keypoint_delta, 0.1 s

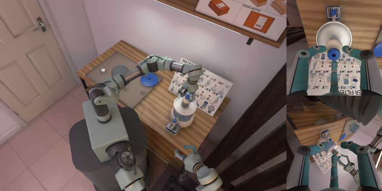R 193 969 334, -28 64 71, -23 -77 60, 40, tips 0 -28 147, 24 14 147, -24 14 147. L 277 992 712, 0 100 0, -99 0 17, 51, tips 0 33 146, 29 -17 146, -29 -17 146. Base. Camera 1268, -1 81 59, 100 2 0

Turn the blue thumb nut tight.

R500500500501504497499497503t500499501i500500500m499500500 L501500500496499500505499499t500500500m500500500 B500500500
